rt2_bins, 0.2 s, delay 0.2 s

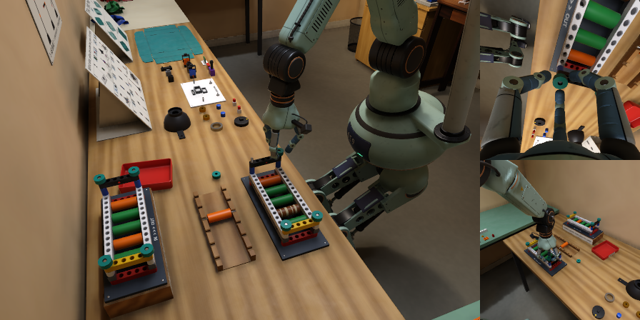R 373 140 106, 0 0 -100, 99 -14 0, 34, tips 0 -25 146, 21 13 146, -22 12 146. Base. Camera 647 838 683, -17 -75 -64, -97 25 -3

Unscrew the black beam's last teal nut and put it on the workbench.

0 128 128 128 128 128 131 203 128 131 128 125 126 128 131 126 128 128 128 128
